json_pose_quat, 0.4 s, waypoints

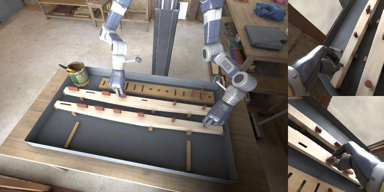R 494 -179 102, 0 0 -100, 100 1 0, 7, tips 15 36 125, 24 58 126, 6 58 126, -10 43 56, -22 41 51. L 598 280 101, 4 -2 -100, -82 57 -4, 9, tips 15 -35 124, 23 -59 125, 7 -60 125, -10 -43 56, -22 -42 51. Base. Camera 966 38 744, -58 -11 -80, -18 98 -1
{"right": {"position": [0.494, -0.179, 0.102], "rotation": [0.001, 0.702, 0.712, 0.002], "gripper": 0.007, "thumb": [0.015, 0.036, 0.125], "index": [0.024, 0.058, 0.126], "middle": [0.006, 0.058, 0.126], "ring": [-0.010, 0.043, 0.056], "little": [-0.022, 0.041, 0.051]}, "left": {"position": [0.598, 0.280, 0.101], "rotation": [0.012, -0.461, 0.887, -0.017], "gripper": 0.009, "thumb": [0.015, -0.035, 0.124], "index": [0.023, -0.059, 0.125], "middle": [0.007, -0.060, 0.125], "ring": [-0.010, -0.043, 0.056], "little": [-0.022, -0.042, 0.051]}, "base": [0.000, 0.000, 0.000]}

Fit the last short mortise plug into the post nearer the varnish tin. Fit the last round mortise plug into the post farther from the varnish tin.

{"right": {"position": [0.494, -0.179, 0.096], "gripper": 0.000, "thumb": [0.017, 0.049, 0.120], "index": [0.022, 0.051, 0.123], "middle": [0.006, 0.052, 0.123], "little": [-0.021, 0.041, 0.051]}, "left": {"position": [0.597, 0.280, 0.096], "rotation": [0.011, -0.461, 0.887, -0.017], "gripper": 0.000, "thumb": [0.016, -0.045, 0.121], "index": [0.022, -0.055, 0.123], "middle": [0.006, -0.055, 0.123], "ring": [-0.010, -0.044, 0.056], "little": [-0.021, -0.042, 0.051]}}
